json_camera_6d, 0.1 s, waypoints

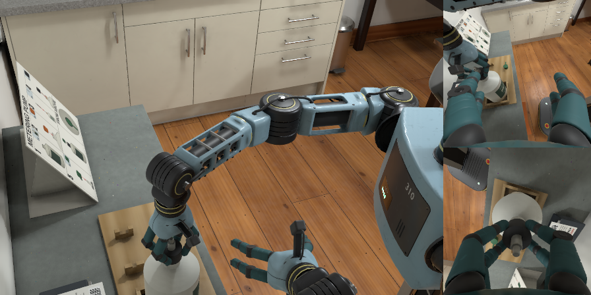R -106 216 1035, -6 75 66, -80 36 -48, 25, tips 19 -20 131, 19 20 131, -19 22 130, -19 -22 130. L 90 191 901, -27 -13 95, 96 -1 28, 112, tips 19 66 131, 19 -66 131, -19 -66 131, -19 66 131. Base. Camera 1092, 6 -75 -66
{"right": {"position": [-0.106, 0.216, 1.035], "rotation": [0.598, 0.552, -0.581, -0.799, 0.359, -0.482], "gripper": 0.025, "thumb": [0.019, -0.020, 0.131], "index": [0.019, 0.020, 0.131], "middle": [-0.019, 0.022, 0.130], "ring": [-0.019, -0.022, 0.130]}, "left": {"position": [0.090, 0.191, 0.901], "rotation": [0.023, -0.991, -0.132, 0.961, -0.014, 0.275], "gripper": 0.112, "thumb": [0.019, 0.066, 0.131], "index": [0.019, -0.066, 0.131], "middle": [-0.019, -0.066, 0.131], "ring": [-0.019, 0.066, 0.131]}, "base": [0.000, 0.000, 0.000]}

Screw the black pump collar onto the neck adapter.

{"right": {"position": [-0.106, 0.217, 1.036], "rotation": [0.595, 0.553, -0.583, -0.802, 0.357, -0.480], "gripper": 0.009, "thumb": [0.018, -0.016, 0.129], "index": [0.021, 0.014, 0.129], "middle": [-0.017, 0.014, 0.128], "ring": [-0.017, -0.015, 0.128]}, "left": {"position": [0.090, 0.191, 0.902], "rotation": [0.024, -0.991, -0.131, 0.961, -0.013, 0.276], "gripper": 0.112, "thumb": [0.019, 0.066, 0.131], "index": [0.019, -0.066, 0.131], "middle": [-0.019, -0.066, 0.131], "ring": [-0.019, 0.066, 0.131]}, "base": [0.000, 0.001, 0.000]}
